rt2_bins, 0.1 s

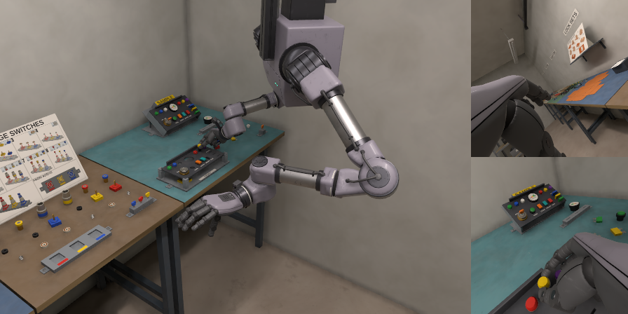R 290 -389 79, 74 -4 -67, -18 -97 -14, 6, tips 14 32 124, 22 60 126, 5 45 63, -12 43 55, -28 40 50. L 378 374 228, 60 22 -77, -72 -26 -64, 96, tips 15 12 123, 26 -105 124, 5 -106 125, -16 -106 122, -40 -102 103. Base. Camera 441 1311 981, -16 -86 -49, -98 17 1

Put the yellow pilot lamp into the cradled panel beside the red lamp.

0 128 128 126 130 128 128 255 128 128 128 128 128 128 128 128 128 128 128 128 128 128 128 128 128 128 128 128 128 0 128 128 128 128 128 128 128 128 128 128 128 128 128 128 128 128 128 128
